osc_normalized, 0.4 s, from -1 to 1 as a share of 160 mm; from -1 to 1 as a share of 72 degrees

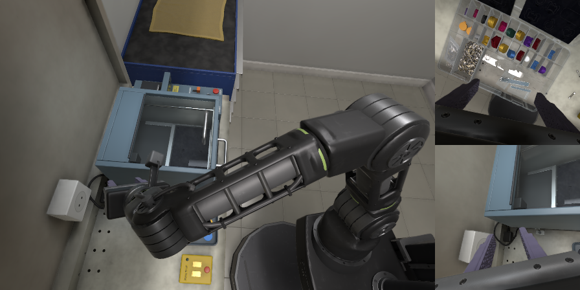R 622 -341 181, 39 -51 -76, -91 -13 -39, 48. L 549 198 136, 0 0 -100, 0 -100 0, 110. Camera 482 -151 715, -15 -44 -89, -98 17 8

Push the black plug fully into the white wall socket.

[0.254, 0.088, -0.390, 0.066, -0.011, -0.144, 0.12, 0.001, 0.003, -0.001, 0.000, 0.000, 0.000, -1.00]
